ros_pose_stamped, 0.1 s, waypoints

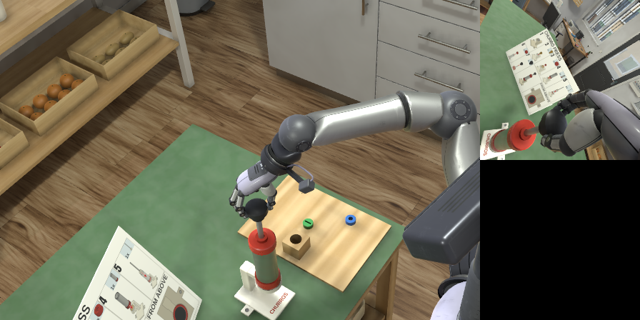R 505 -115 349, -1 1 -100, 83 56 0, 38, tips 11 14 104, 20 63 105, 5 65 105, -8 36 47. Base. Camera 52 589 1401, 38 -56 -73, -89 -44 -12
pose: {position: {x: 0.5049, y: -0.1148, z: 0.3488}, orientation: {x: -0.468, y: -0.883, z: -0.002, w: 0.007}}
gripper: {position: 0.0376}
thumb: {thumb_x: 0.0108, thumb_y: 0.0137, thumb_z: 0.1043}
index: {index_x: 0.0202, index_y: 0.0631, index_z: 0.1051}
middle: {middle_x: 0.0046, middle_y: 0.0646, middle_z: 0.1051}
ring: {ring_x: -0.0081, ring_y: 0.0357, ring_z: 0.0470}
base: {forward: 0.0000, left: 0.0000, turn_left: 0.000}

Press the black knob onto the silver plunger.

pose: {position: {x: 0.5044, y: -0.1142, z: 0.3340}, orientation: {x: -0.468, y: -0.883, z: -0.002, w: 0.007}}
gripper: {position: 0.0233}
thumb: {thumb_x: 0.0158, thumb_y: 0.0538, thumb_z: 0.0885}
index: {index_x: 0.0179, index_y: 0.0428, index_z: 0.0996}
middle: {middle_x: 0.0044, middle_y: 0.0445, middle_z: 0.0979}
ring: {ring_x: -0.0081, ring_y: 0.0348, ring_z: 0.0479}
base: {forward: 0.0004, left: 0.0004, turn_left: -0.001}
